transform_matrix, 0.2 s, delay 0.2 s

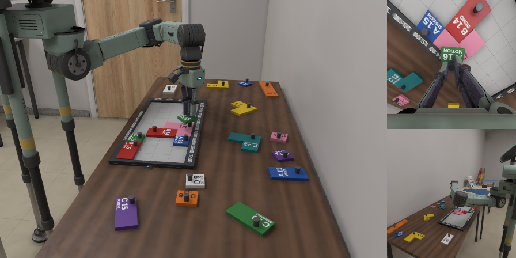R 646 -34 84, 0 1 -100, -71 71 0, 12. Base. Camera 764 -1048 517, -9 89 -44, 99 11 1
matrix: -0.707 -0.708 0.001 0.646 -0.708 0.707 0.006 -0.034 -0.005 0.004 -1.000 0.084; gripper: 0.012
base: 0.000 0.000 0.000

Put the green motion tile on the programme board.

matrix: -0.952 -0.305 0.000 0.642 -0.305 0.952 0.002 -0.128 0.000 0.002 -1.000 0.080; gripper: 0.000
